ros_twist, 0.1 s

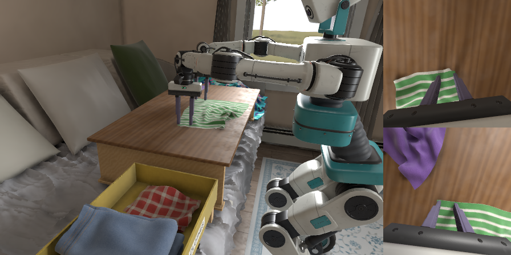R 608 -287 770, 0 0 -100, -100 -8 0, 40. L 563 78 769, 0 0 -100, 98 18 0, 40. Base. Camera 193 1060 1184, 30 -87 -39, -94 -33 2

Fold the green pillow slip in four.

right_twist: {linear: {x: 0.000, y: 0.001, z: -0.022}, angular: {x: 0.00, y: 0.00, z: 0.00}}
right_gripper: {position: 0.040}
left_twist: {linear: {x: 0.000, y: 0.000, z: -0.015}, angular: {x: 0.00, y: 0.00, z: 0.00}}
left_gripper: {position: 0.040}
cmd_vel: {linear: {x: 0.000, y: 0.000}, angular: {z: 0.00}}
